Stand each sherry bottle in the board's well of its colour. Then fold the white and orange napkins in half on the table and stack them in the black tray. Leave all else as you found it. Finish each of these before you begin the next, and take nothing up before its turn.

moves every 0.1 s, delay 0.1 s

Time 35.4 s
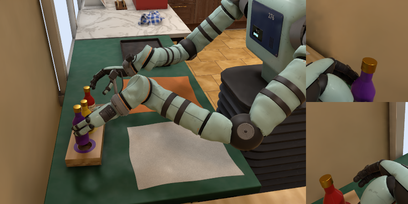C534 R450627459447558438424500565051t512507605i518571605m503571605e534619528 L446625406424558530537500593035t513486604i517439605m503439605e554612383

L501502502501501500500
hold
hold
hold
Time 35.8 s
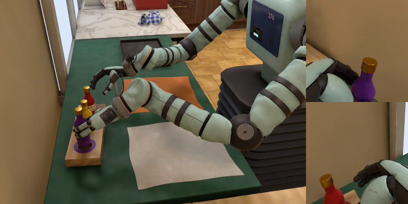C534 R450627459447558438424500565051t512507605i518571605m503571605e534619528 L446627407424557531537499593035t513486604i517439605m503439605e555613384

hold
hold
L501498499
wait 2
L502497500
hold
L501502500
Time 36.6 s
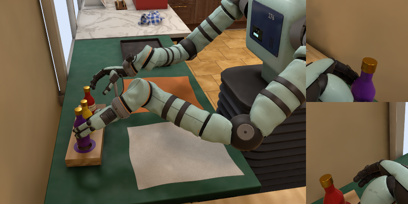C534 R450627459447558438424500565051t512507605i518571605m503571605e534619528 L446627406424557531537499593035t513486604i517439605m503439605e555613384

L501509500
L502513500
L502515500
L502511500
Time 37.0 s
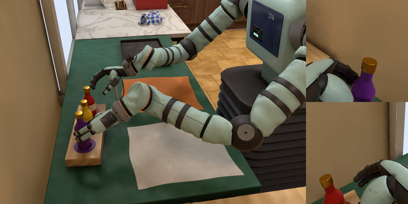C534 R450627459447558438424500565051t512507605i518571605m503571605e534619528 L446631406424557531537499593035t513486604i517439605m503439605e556614384

L501504500
hold
hold
hold
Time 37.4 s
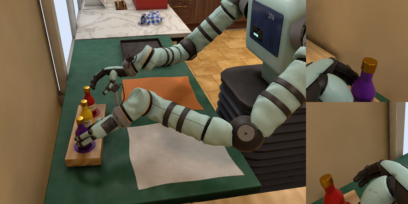C534 R450627459447558438424500565051t512507605i518571605m503571605e534619528 L446635406424557531537499593035t513486604i517439605m503439605e556615385

Lt501494499i500504499m500502499
Lt499500500i500501500m500501500
Lt500501500i500499500m500499500
Lt500501500i500498500m500498500
Lt501502500i500497500m500497500
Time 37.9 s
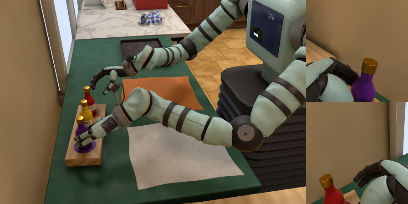C534 R450627459447558438424500565051t512507605i518571605m503571605e534619528 L446635406424557531537499593037t512488604i517438605m503438605e556615385

Lt501502500i500497500m500497500
Lt501507500i500492500m500492500
Lt500505500
Lt500503500
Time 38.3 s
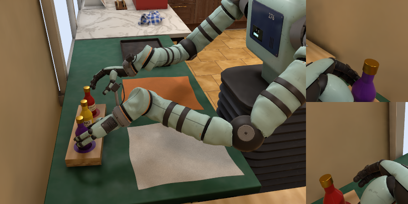C534 R450627459447558438424500565051t512507605i518571605m503571605e534619528 L446634406424557531537499593041t513489604i517435605m503435605e556615385

hold
Lt500499500
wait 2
R501495500 L501495501499500501500e501501506
R501488500e500489500 L501487501e506503521
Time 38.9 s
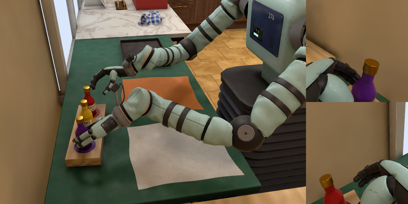C534 R450627459447558438424500565051t512507605i518571605m503571605e534619528 L446634406424557531537499593051t513493604i517429605m503429605e556615385

R501479501499500501500e501479500 L502479501500500501500e509498533
R502473501e502473499 L503474501e509490537
R503471501e501472498 L502472501e506485537
R502476500e501474498 L501477500e504481530
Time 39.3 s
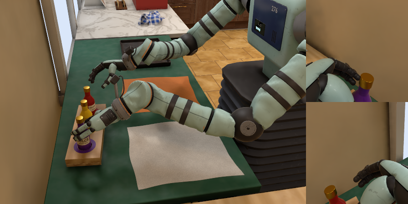C534 R450618459446557438424499565051t512507605i518571605m503571605e535612528 L446626406424557531538500593051t513493604i517429605m503429605e560614396

R500479500e501474498 L501480500e503479525
R500480500e501474498 L501481500e502477524
R501482500e502475499 L501482500e501475525
R501486500e502475499 L501486501e501474524
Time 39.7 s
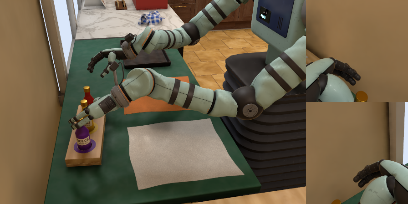C534 R450609459446557438424500565051t512507605i518571605m503571605e536601528 L446617406424557531538500593051t513493604i517429605m503429605e562606408

R501493500500500499500e501483499 Le500481522
Re500494499 L502499500500500499500
hold
R500498500
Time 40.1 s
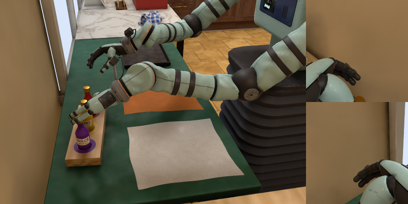C534 R450606459447557438424500565051t512507605i518571605m503571605e537593528 L446614406424557531538500593051t513493604i517429605m503429605e562598416

hold
R502497501501499500500t500498500i500502500m501502500 L502496500t500501500i500498500m500499500
R510502505505496499500t500495500i500505500m501505500 L509491497t500506500i500494500m500495500
R518509511509493498500i500505500 L518484494e512510490
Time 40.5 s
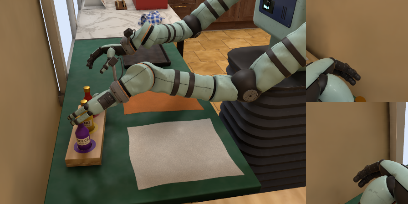C534 R450606459448558438424500564052t512507605i518571605m503572605e537594528 L446614406424557531538500593051t513493604i517429605m503429605e562599417

R523513515512490497500 L527484494498501499500e517515481
R525514516514489496500 L531487496496504498500t500502500m500498500e520515477
R525515515514488495500 L530495503494508495500e519512474
R525515515514488495500 L526505510491511493500e516508470
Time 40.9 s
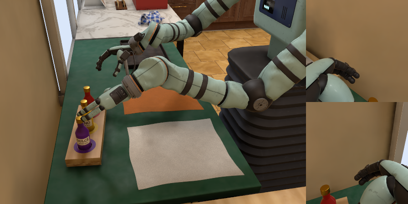C534 R457611464456568441417494555061t512503605i518576605m504576605e539596538 L455609404425559531539501592062t513498604i517423605m503424605e570605411

R525515515515488495500 L523511513490513492500e513505468
R524515516515488495500 L522513514490513492500e510501467
R524514515514488495500 L522513514490513492500e508499469
R525514515514488495500 L522513514490513492500e507499478
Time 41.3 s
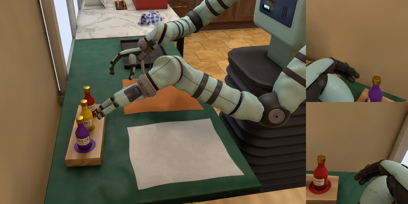C534 R469619471471583452408490538061t512503605i518576605m504576605e542595548 L466612409437570533553508584062t513498604i517423605m503423605e576607398

R525515515515489495500 L521513515490513491500
R525515515515489496500 L521512515490514491500
R524515515514488496500 L520512514490513492500
R525516514514488495500 L520512514490513492500
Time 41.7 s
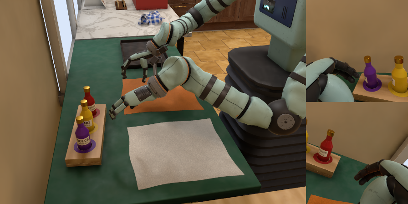C534 R479626478484593467402489519061t512503605i518576605m504576605e544593556 L475619415452582532569513571062t513498604i517423605m503423605e580608391

R525516515515489495500e501493512 L520513514490513492500
R525515515514489495500e500493512 L520512514490513492500
R524514513513489495500e501495510 L521512515490512492500
R522513512512490496500e502497507 L521512515490512492500
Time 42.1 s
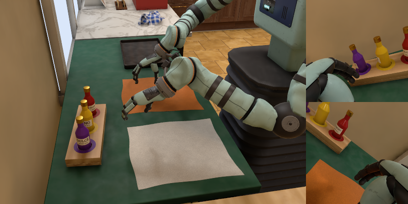C534 R492635486495599489400494497061t512503605i518576605m504576605e545591562 L485626422470592525585514551062t513498604i517423605m503423605e582608389

R514508508508494497500 L521512515490513492500
R506502503 L521513515490513492500
L521513515490512491500e499499500
L521513515491512491500
